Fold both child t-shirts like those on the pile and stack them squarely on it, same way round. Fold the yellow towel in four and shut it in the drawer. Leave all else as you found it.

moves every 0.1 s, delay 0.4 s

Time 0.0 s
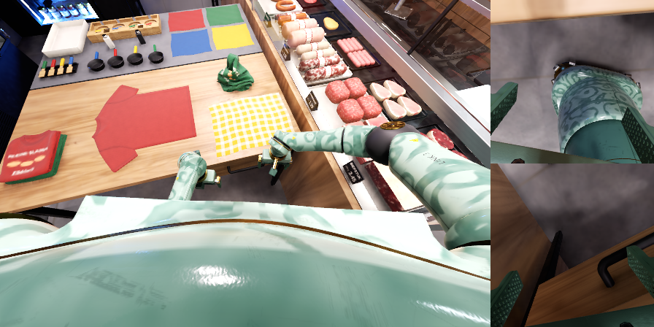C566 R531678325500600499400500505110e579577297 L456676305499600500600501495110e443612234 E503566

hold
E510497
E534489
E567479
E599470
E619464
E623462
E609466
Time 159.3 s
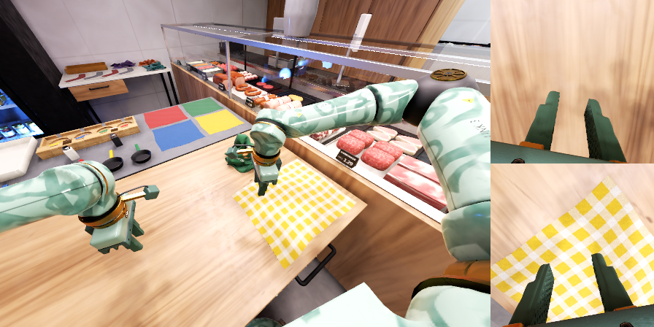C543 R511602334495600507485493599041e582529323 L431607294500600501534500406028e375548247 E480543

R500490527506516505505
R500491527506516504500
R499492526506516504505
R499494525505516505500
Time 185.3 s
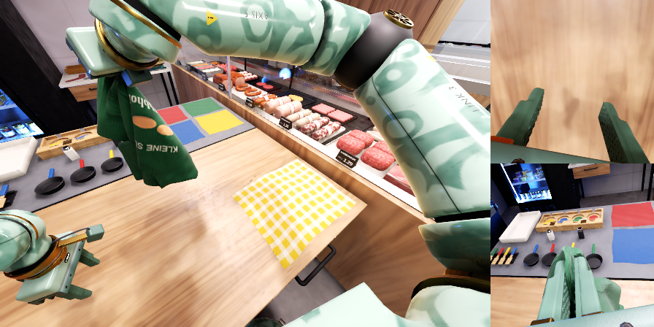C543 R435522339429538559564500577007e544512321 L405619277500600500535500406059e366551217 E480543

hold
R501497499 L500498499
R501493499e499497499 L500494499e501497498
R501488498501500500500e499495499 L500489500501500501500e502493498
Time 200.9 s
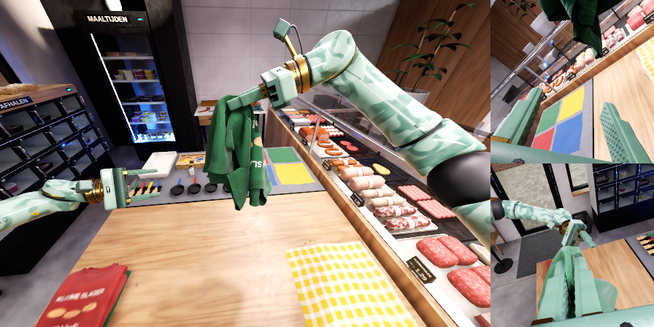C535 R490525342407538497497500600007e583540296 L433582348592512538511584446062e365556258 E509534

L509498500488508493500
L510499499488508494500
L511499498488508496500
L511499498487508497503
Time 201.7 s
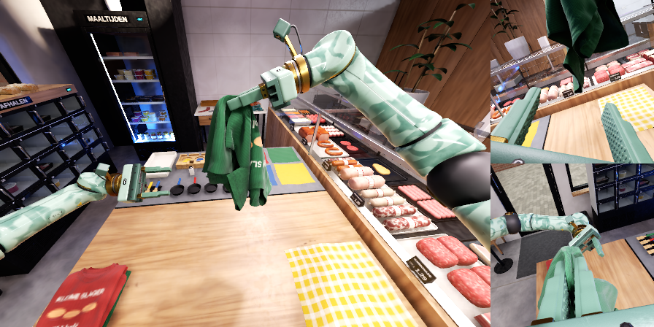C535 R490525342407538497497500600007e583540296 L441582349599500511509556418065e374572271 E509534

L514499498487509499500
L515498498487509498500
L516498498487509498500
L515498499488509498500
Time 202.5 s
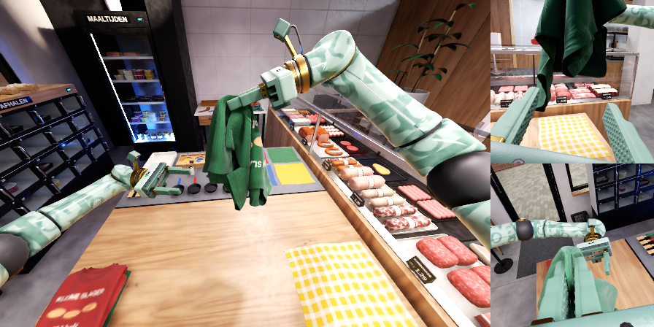C535 R490525342407538497497500600007e583540296 L454581348598493484485518403068e385576285 E509534

L505499499496503500500
L501499499499501500500
hold
hold
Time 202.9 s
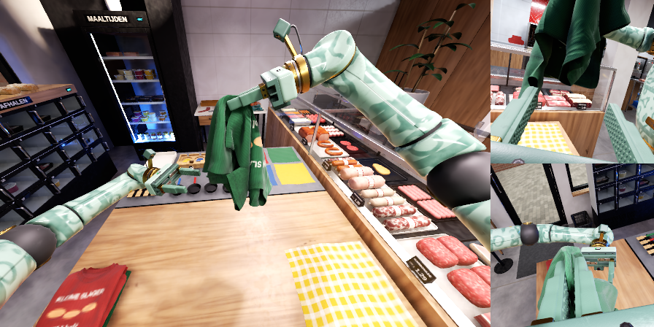C535 R490525342407537497497500600007e583540296 L460581348595487473473502404071e392578291 E509534

L501500499
L505499498
L509498497
L515497495
L520497493
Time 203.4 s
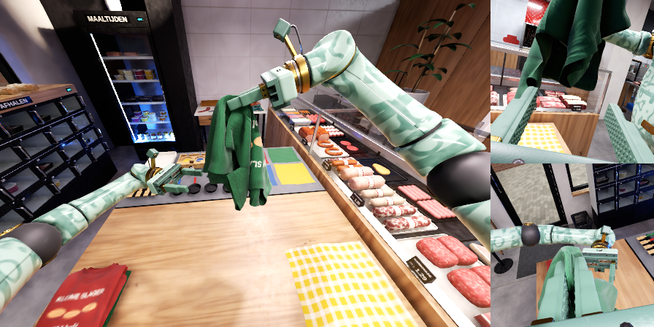C535 R490525342407537497497500600007e583540296 L461581348595486472472501404071e394578292 E509534

L522497493
L522496493
L522496493
L520497493
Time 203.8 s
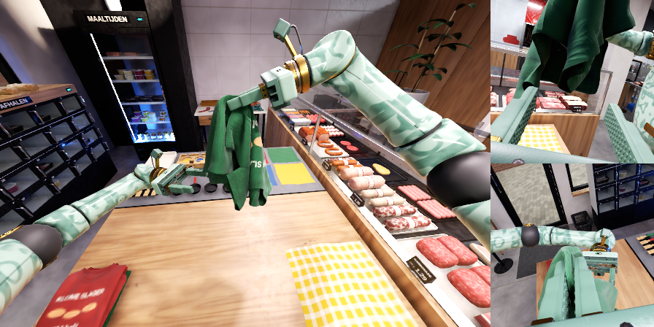C535 R490525342407537497497500600007e583540296 L466580346595486472472501404071e394579292 E509534

L516497495
L512497496
hold
L502499499
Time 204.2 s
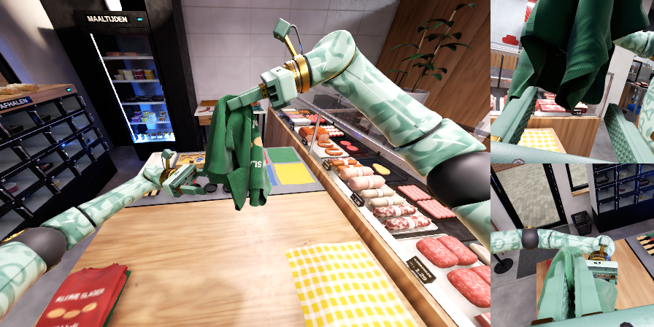C535 R490525342407537497497500600007e583540296 L476579343595486472472500404071e395581292 E509534

hold
L500500499500500500460
L500500499500500500460
L500500499500500500460
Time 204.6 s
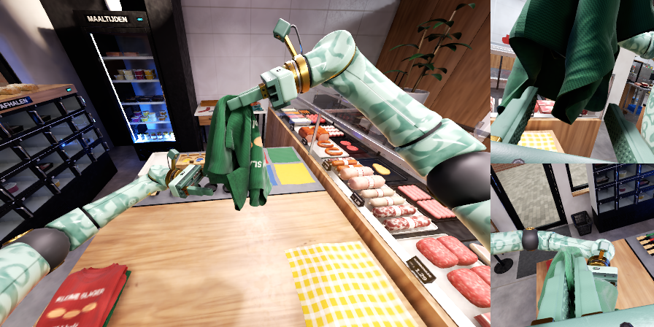C535 R490525342407537497497500600007e583540296 L480578342595486472472500404071e396582292 E509534

L500499499500500500469
hold
hold
L500500500
hold
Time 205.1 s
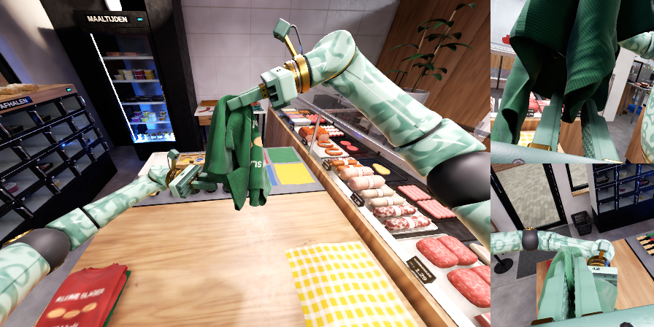C535 R490525342407537497497500600007e583540296 L480578342595486472472500404020e396582292 E509534

hold
hold
hold
hold
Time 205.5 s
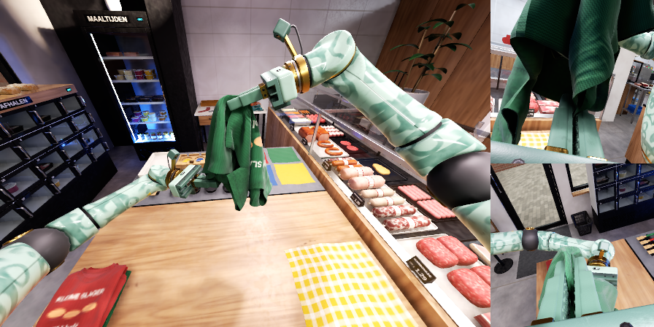C535 R490525342407537497497500600007e583540296 L480578342595486472472500404003e396582292 E509534

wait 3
R500500499 L499498499
R502502499 L495494500500499501500
R505505500500501500500 L491489500500498502500
R508509501500502499500 L486482500501498503500
R509512500500503499500 L483477500501497504500
R509514501500503499500 L482474501501497504500
R508515501500503499500 L482473500501497504500
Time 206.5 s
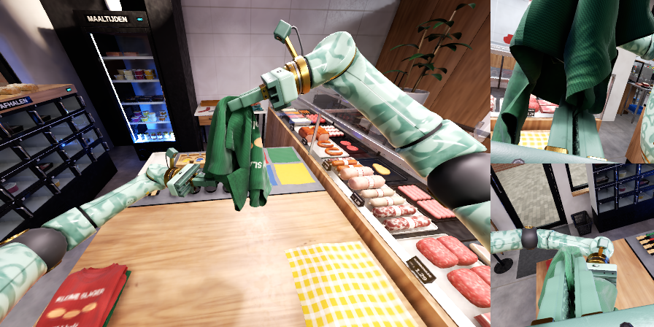C535 R491526342407537498498500600007e584540296 L479576342595487473473500404003e395581291 E509534

R507516501500503499500 L484472501501496504500
R505518500500503498500 L486471501501496504500
R503519500500504498500 L490470500501496505500
R501520500500504498500 L492470500501496505500
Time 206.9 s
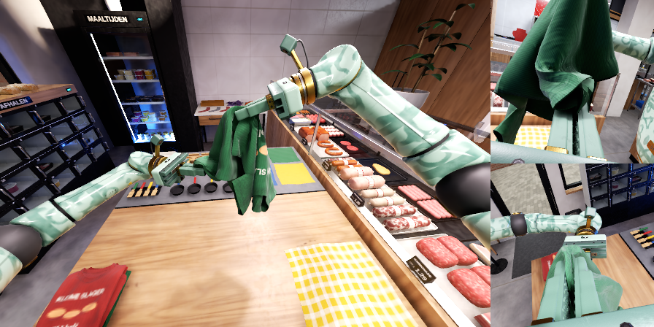C535 R494531342408539502502500600007e588544295 L471566343597493477477500403003e388575289 E509534

R500523500500504498500 L494469501501495505500
R499524500500504497500 L496469501500494506500
R496525500499504496500 L496469501500494506500
R494526500499505496500 L497468501501494506500
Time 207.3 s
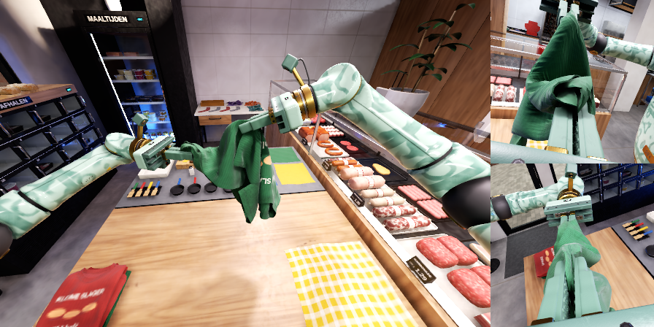C535 R496540343409541507508500600007e592548293 L466553343599500484484500401003e382567287 E509534

R492528500500505496500 L497468501501494506500
R491529499500505496500 L498470501501494506500
R492523499499504497500 L499476501500495505500
R494516499499503498500 L500482501500496503500
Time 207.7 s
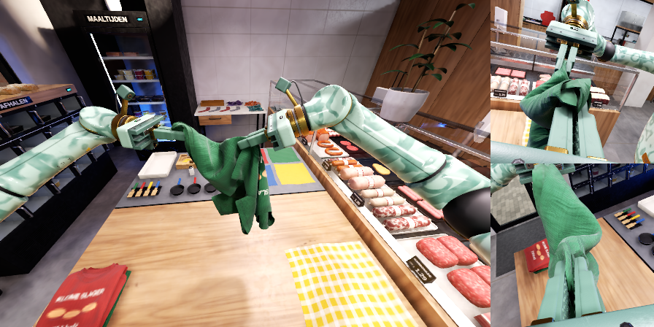C535 R495551343412545512514500599007e594552292 L464539343599509492492499400003e379559286 E509534

R496508499 L500491501
hold
R500500500 L500499499
hold
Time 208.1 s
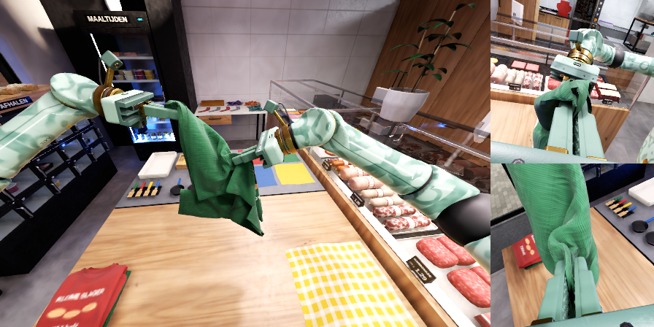C535 R491562343415550518521500598007e593556291 L463527344599517500500500400003e378552287 E509534

hold
hold
hold
R500499499501500500540
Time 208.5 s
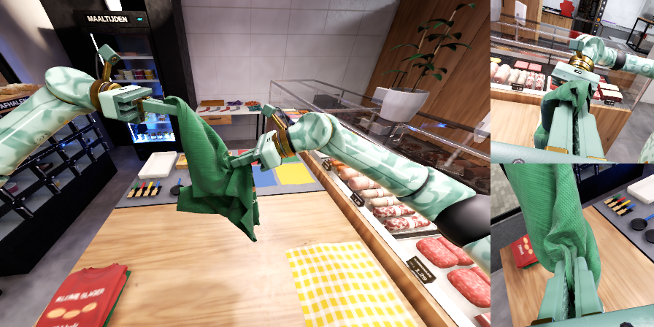C535 R491564343415550518521501598007e593557291 L463526344599517501501500400003e378551287 E509534

R500499499500500500540
R501500500500500500540
R500500500500500500523
hold
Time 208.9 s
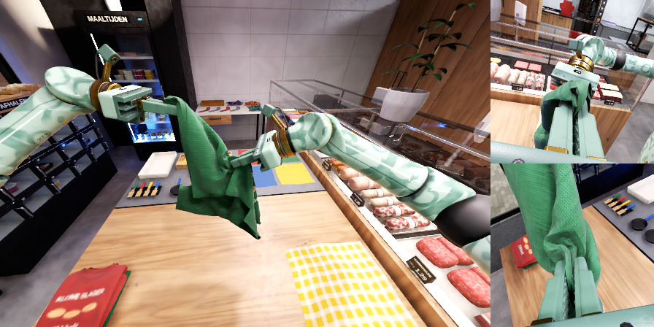C535 R491564343415550518521500598012e593557291 L463526344599517501501500400003e378551287 E509534

R500499499
hold
R504492498
R509484497
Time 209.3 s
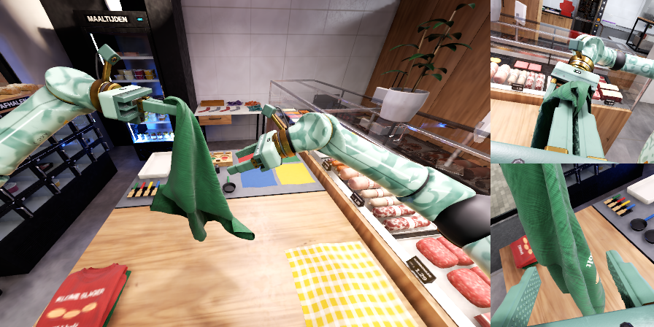C535 R491564343415550518521500598070e593557291 L463526344599517501501500400003e378551287 E509534

R519481495
R531481492
R536488492501502502500
R537498493502505505500
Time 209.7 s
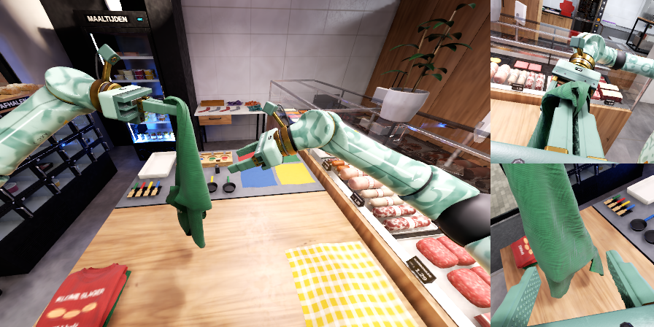C535 R492561343415550518521500598070e593556291 L463526344599517501501500400003e378551287 E509534

R535510494503508507500
R533520495503510508500
R531526496503510509500
R530529496503509508500
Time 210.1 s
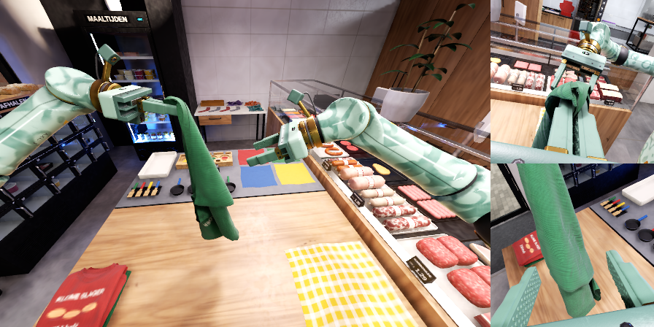C535 R505555340415548521524500597070e602553286 L463526344599517501501500400003e378551287 E509534

R528531496503508507500
R526532497503508506500
R522528497502506505500
R516520497501504504500
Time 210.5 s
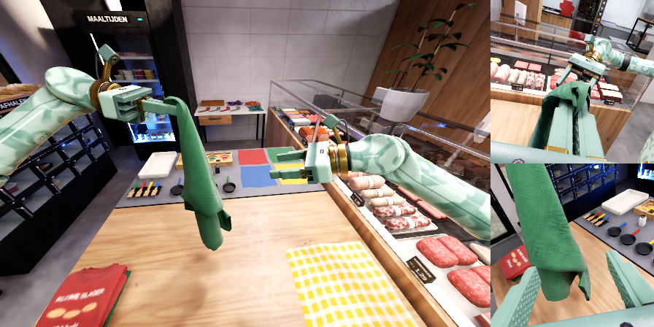C535 R520565338414536536538499592070e616564272 L463526344599517501501500400003e378551287 E509534

R509511499
R503504500
hold
hold
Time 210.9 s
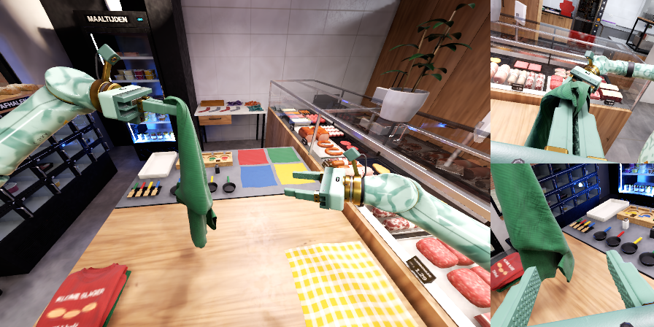C535 R530577337415527546548500588070e622574258 L463526344599517501501500400003e378551287 E509534

hold
hold
hold
hold
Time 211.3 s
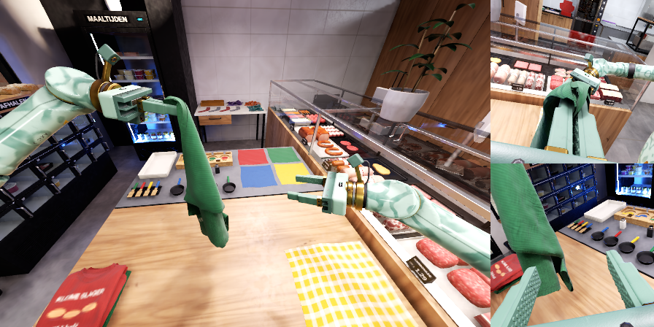C535 R532579337416526547549500587070e623575255 L463526344599517501501500400003e378551287 E509534

hold
hold
hold
hold
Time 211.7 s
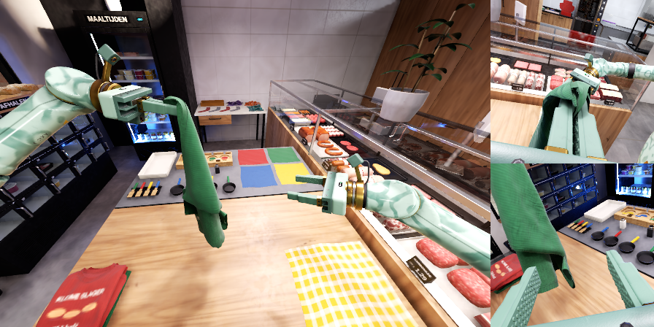C535 R532579337416526547549500587070e623575255 L463526344599517501501500400003e378551287 E509534

hold
hold
hold
hold
